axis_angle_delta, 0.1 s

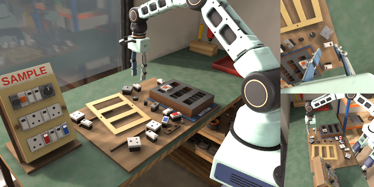R 616 -245 107, -1 1 -100, 96 -28 -1, 55. Base. Camera -5 668 611, 48 -73 -49, -83 -56 2

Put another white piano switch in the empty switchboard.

position: 0.5 0.0 -0.6; rotation: -0.19 -0.98 -0.09 0.8
base: 0.0 0.0 0.0
